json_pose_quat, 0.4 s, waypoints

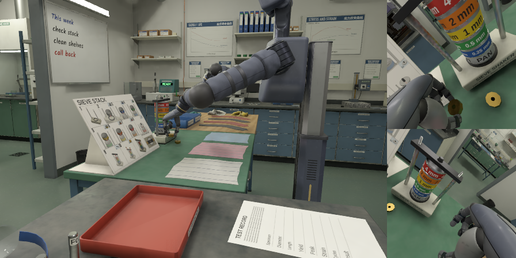R 486 -182 1023, 0 0 -100, 100 -1 0, 34, tips 15 13 124, 15 79 126, 6 44 75, -10 40 66, -21 39 60. L 555 68 887, 0 0 -100, -100 1 0, 15, tips 15 -26 124, 15 -68 125, 6 -45 64, -10 -42 57, -22 -41 52. Base. Camera 117 1311 1150, 25 -95 -18, -97 -25 1
{"right": {"position": [0.486, -0.182, 1.023], "rotation": [0.001, 0.711, 0.703, 0.001], "gripper": 0.034, "thumb": [0.015, 0.013, 0.124], "index": [0.015, 0.079, 0.126], "middle": [0.006, 0.044, 0.075], "ring": [-0.010, 0.040, 0.066], "little": [-0.021, 0.039, 0.060]}, "left": {"position": [0.555, 0.068, 0.887], "rotation": [0.000, -0.705, 0.709, -0.001], "gripper": 0.015, "thumb": [0.015, -0.026, 0.124], "index": [0.015, -0.068, 0.125], "middle": [0.006, -0.045, 0.064], "ring": [-0.010, -0.042, 0.057], "little": [-0.022, -0.041, 0.052]}, "base": [0.000, 0.000, 0.000]}

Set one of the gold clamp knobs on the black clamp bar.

{"right": {"gripper": 0.027, "thumb": [0.015, 0.019, 0.124], "index": [0.015, 0.073, 0.125], "middle": [0.006, 0.044, 0.074], "ring": [-0.011, 0.040, 0.066], "little": [-0.021, 0.039, 0.059]}, "left": {"position": [0.557, 0.070, 0.945], "rotation": [0.000, -0.705, 0.709, 0.000], "gripper": 0.000, "thumb": [0.017, -0.041, 0.120], "index": [0.017, -0.052, 0.121], "middle": [0.006, -0.045, 0.063], "ring": [-0.010, -0.043, 0.056], "little": [-0.022, -0.042, 0.051]}}
